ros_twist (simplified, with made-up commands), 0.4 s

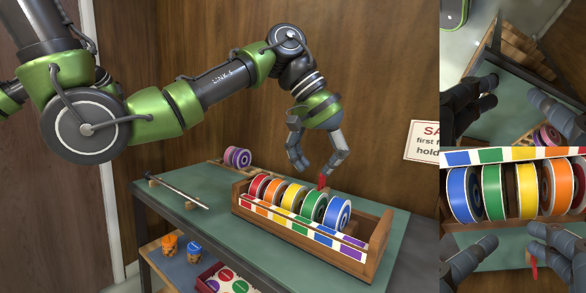R 449 -579 1011, 21 -5 -98, 30 95 1, 29, tips 0 -24 145, 12 23 146, -12 22 146. L 486 31 1043, 14 -23 -96, 97 21 9, 30, tips 0 24 146, 12 -23 147, -12 -23 147. Base. Camera -22 -604 1155, 86 45 -24, 46 -89 1

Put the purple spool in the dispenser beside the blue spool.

right_twist: {linear: {x: 0.152, y: 0.160, z: -0.001}, angular: {x: -0.03, y: -0.02, z: 0.00}}
right_gripper: {position: 0.030}
right_thumb: {thumb_x: 0.000, thumb_y: 0.000, thumb_z: 0.000}
right_index: {index_x: 0.000, index_y: 0.000, index_z: 0.000}
right_middle: {middle_x: 0.000, middle_y: 0.000, middle_z: 0.000}
left_twist: {linear: {x: 0.000, y: 0.000, z: 0.000}, angular: {x: 0.00, y: 0.00, z: 0.00}}
left_gripper: {position: 0.030}
left_thumb: {thumb_x: 0.000, thumb_y: 0.000, thumb_z: 0.000}
left_index: {index_x: 0.000, index_y: 0.000, index_z: 0.000}
left_middle: {middle_x: 0.000, middle_y: 0.000, middle_z: 0.000}
cmd_vel: {linear: {x: 0.000, y: 0.000}, angular: {z: 0.000}}
